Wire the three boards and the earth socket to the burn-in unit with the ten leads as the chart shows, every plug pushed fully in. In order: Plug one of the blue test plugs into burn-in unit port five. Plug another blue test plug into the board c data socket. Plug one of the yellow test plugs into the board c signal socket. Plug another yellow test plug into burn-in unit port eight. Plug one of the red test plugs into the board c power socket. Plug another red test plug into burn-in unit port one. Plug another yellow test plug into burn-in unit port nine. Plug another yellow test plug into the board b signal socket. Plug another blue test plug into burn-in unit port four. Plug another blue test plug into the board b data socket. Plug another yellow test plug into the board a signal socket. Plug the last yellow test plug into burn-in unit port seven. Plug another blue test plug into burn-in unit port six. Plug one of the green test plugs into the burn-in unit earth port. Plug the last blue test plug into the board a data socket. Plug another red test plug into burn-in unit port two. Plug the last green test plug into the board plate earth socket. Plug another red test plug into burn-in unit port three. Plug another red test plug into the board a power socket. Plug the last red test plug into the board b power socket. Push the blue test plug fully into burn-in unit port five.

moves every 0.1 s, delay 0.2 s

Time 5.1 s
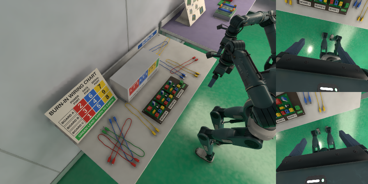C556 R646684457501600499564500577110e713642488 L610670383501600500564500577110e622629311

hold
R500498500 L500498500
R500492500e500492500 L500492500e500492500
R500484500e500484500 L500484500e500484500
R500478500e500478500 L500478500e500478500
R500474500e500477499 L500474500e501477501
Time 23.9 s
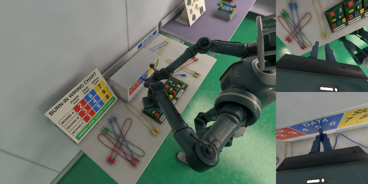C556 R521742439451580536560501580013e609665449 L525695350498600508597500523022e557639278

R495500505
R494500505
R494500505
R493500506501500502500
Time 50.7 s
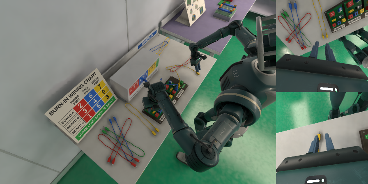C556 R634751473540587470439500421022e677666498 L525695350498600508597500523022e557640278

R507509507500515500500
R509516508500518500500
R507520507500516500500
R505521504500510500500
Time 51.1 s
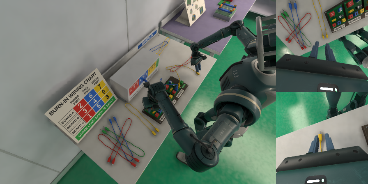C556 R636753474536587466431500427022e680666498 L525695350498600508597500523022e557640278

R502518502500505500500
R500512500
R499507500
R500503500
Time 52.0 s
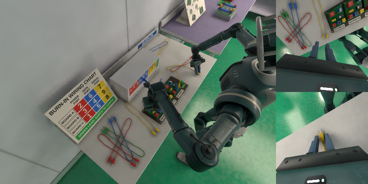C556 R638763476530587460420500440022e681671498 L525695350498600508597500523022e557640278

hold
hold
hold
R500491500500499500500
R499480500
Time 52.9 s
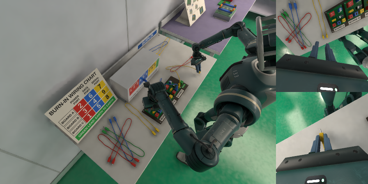C556 R637754476531587461422500438013e684667498 L525695350498600508597500523022e557640278

R481446495501476501500
R477451493502472502500
R473460492503468504500
R470468492503466506500
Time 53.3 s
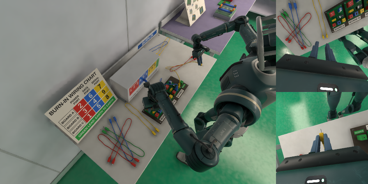C556 R631731475538588471440500420013e681657499 L525695350498600508597500523022e557640278

R468477492502465508500
R466483492501464509500
R466489491500464508500
R466492491499464508500e475493493
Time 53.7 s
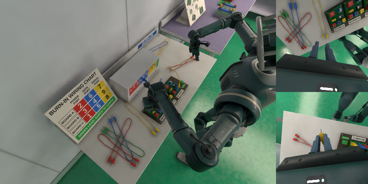C556 R621717472539591491477500403013e668651497 L525695350498600508597500523022e557640278

R465495491498463507500e475494492
R464497491498463506500e475495491
R464500491498463503500
R464500491499463502500
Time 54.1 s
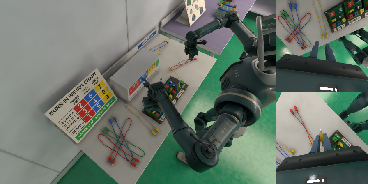C556 R604712468526596510537500407013e656648494 L525695350498600508597500523022e557639278

R464500491500463500500
R464500491502463499500
R464501491504463499500
R464502491506462499500
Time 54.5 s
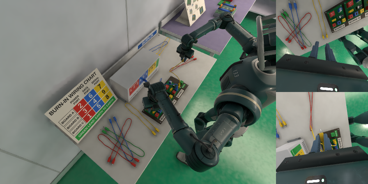C556 R591712465516597519575500434013e645647489 L525695350498600508597500523022e557639278

R465504491507463499500
R465506491508463499500
R466509492508463500500
R466513492508463502500
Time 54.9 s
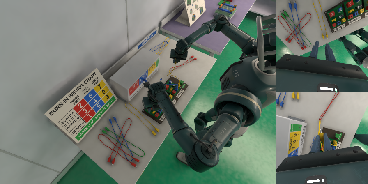C556 R576713461505595531599500483013e634647482 L525695350498600508597500523022e557639278

R468519493508464503500
R469526493506464503500
R470535496504466503500
R470541500503470503500
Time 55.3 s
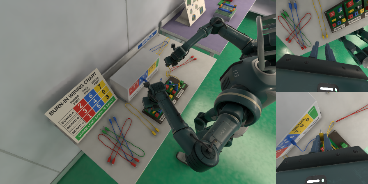C556 R559719457482590539591499542013e628649478 L525695350498600508597500523022e557639278

R473540505501478502500
R477534508500486501500
R484523509
R490514507500498501500
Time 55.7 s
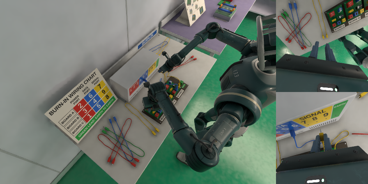C556 R547735457464588532565499576013e626658476 L525695350498600508597500523022e557639278

R496506504
hold
hold
hold
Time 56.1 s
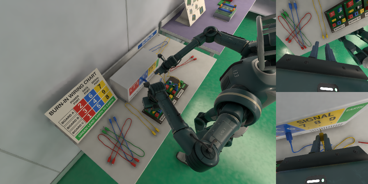C556 R542742460461587530560500580013e624663474 L525695350498600508597500523022e557639278

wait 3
R499500501
R497500502
R495500503499500499500
R495500503
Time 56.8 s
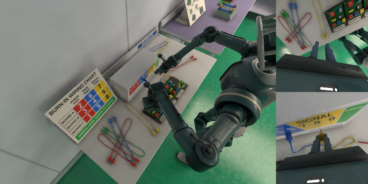C556 R542742460461587530561500580013e624663474 L525695350498600508597500523022e557639278

R495500503
R496500503
R496500503
R496500503
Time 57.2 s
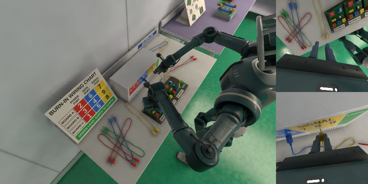C556 R540742461462588529560500580013e623663473 L525695350498600508597500523022e557639278

R495501504
R495501505501500501500
R494501505
R494501505
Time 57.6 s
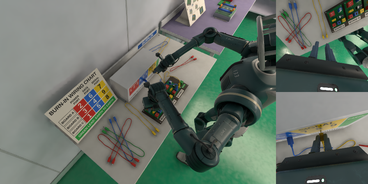C556 R539741462462588529560500580013e623664473 L525695350498600508597500523022e557639278

R493501506501500501500
R492501507
R491501508
R492501507
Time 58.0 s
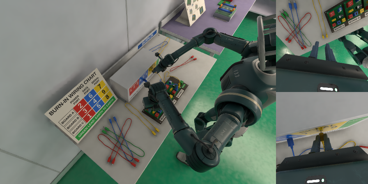C556 R538741463462588529560500580013e622664472 L525695350498600508597500523022e557639278

hold
hold
R497500503
R499500501501500502510
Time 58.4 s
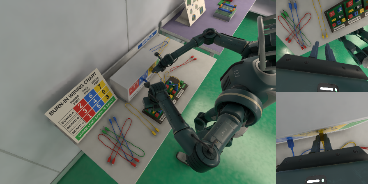C556 R537741463462588529560499580013e622664471 L525695350498600509597500523022e557639278

R500500501501500501509
hold
hold
R500499499
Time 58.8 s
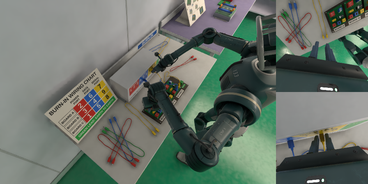C556 R536741464461587530561499580022e622664472 L525695350498600508597500523022e557639278

R502494498
R504485497
R507473496
R508462494e507473508 Le500500500
